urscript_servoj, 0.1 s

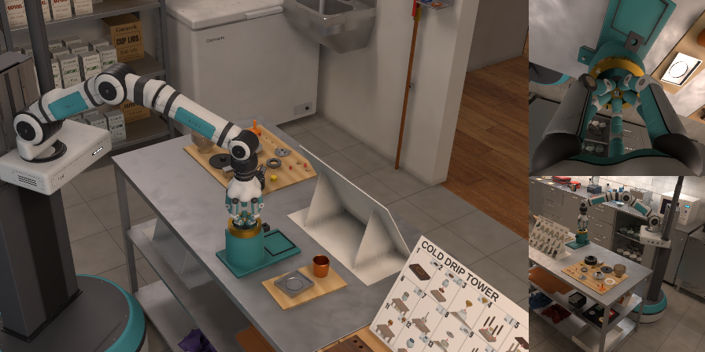R joints -5 52 60 0 67 66, 752 67 942, 0 1 -100, 49 -87 0, 19, tips 0 -17 146, 16 -6 146, 11 15 146, -10 14 146, -17 -5 145. Torso joints 662. Base. Camera 1509 -1386 2146, -36 76 -54, 90 44 1
servoj([-0.0926, 0.9147, 1.0471, 0.0064, 1.1758, 1.1539])
rq_move(224)
set_thumb([0.000, -0.017, 0.146])
set_index([0.016, -0.006, 0.146])
set_middle([0.011, 0.015, 0.146])
set_ring([-0.010, 0.014, 0.146])
set_little([-0.017, -0.005, 0.145])
set_torso([0.662])
set_base([0.000, 0.000, 0.0000])

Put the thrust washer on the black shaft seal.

servoj([-0.0933, 0.9240, 1.0514, 0.0063, 1.1613, 1.1544])
rq_move(248)
set_thumb([-0.001, -0.009, 0.142])
set_index([0.008, -0.003, 0.142])
set_middle([0.004, 0.008, 0.141])
set_ring([-0.003, 0.006, 0.140])
set_little([-0.008, -0.003, 0.141])
